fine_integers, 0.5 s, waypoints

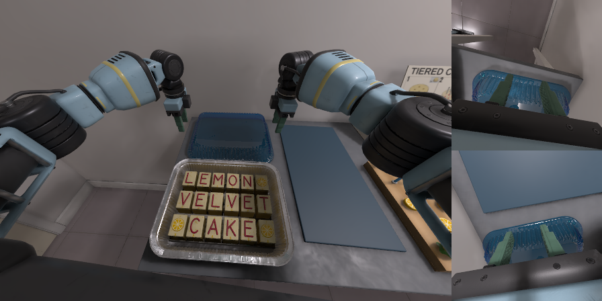R 692 -133 77, 0 0 -100, -100 -8 0, 49. L 660 228 74, 0 -1 -100, 100 8 0, 50. Base. Head 7 48. Camera 214 9 440, 66 8 -74, 12 -99 0
69245,-13269,7657,23090,-21300,-85,4932,66043,22800,7450,21274,23047,-157,4976,0,0,0,1159,8383

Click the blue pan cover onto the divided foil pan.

68929,-13344,7296,23101,-21318,-8,8932,66975,22743,7104,21247,23038,-100,8977,2,3,0,1131,8368
